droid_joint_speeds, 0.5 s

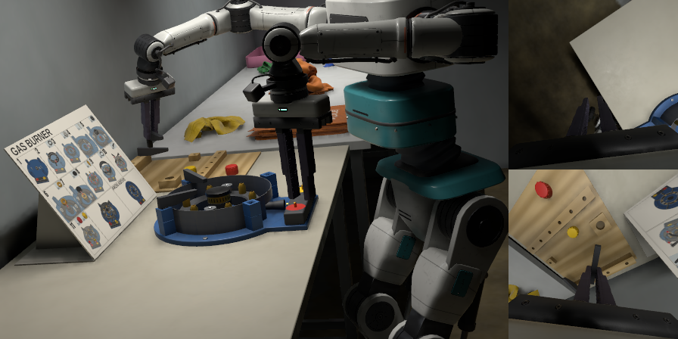R joints 106 51 -113 75 -99 86 -81, 561 -467 143, 8 -35 -93, 97 25 -1, 11. L joints 110 69 -103 96 -82 95 -116, 451 408 178, 0 0 -100, 61 -79 0, 21. Torso joints 345. Base. Camera 867 1586 587, -26 -92 -28, -94 31 -14

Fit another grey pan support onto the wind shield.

[-0.10, -0.54, 0.07, -0.23, 0.44, 0.42, 1.61, 1.00, 0.00, 0.00, 0.00, 0.00, 0.00, 0.00, 0.00, 0.84, 0.000, 0.000, 0.000, 0.000]
